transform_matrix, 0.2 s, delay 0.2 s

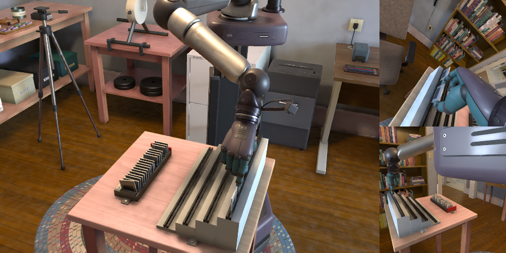R 674 -23 146, -1 0 -100, 94 -33 0, 30, tips 15 15 125, 15 77 126, 7 43 74, -10 40 66, -21 39 59. Base. Camera 1408 -150 720, -86 -1 -51, -2 100 2
matrix: 0.333 0.943 -0.005 0.674 0.943 -0.333 -0.001 -0.023 -0.003 -0.005 -1.000 0.146; gripper: 0.030; thumb: 0.015 0.015 0.125; index: 0.015 0.077 0.126; middle: 0.007 0.043 0.074; ring: -0.010 0.040 0.066; little: -0.021 0.039 0.059
base: 0.000 0.000 0.000

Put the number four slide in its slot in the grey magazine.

matrix: 0.342 0.940 -0.006 0.672 0.940 -0.342 -0.002 -0.026 -0.003 -0.005 -1.000 0.157; gripper: 0.015; thumb: 0.015 0.022 0.124; index: 0.015 0.069 0.125; middle: 0.007 0.043 0.072; ring: -0.010 0.040 0.063; little: -0.021 0.039 0.056
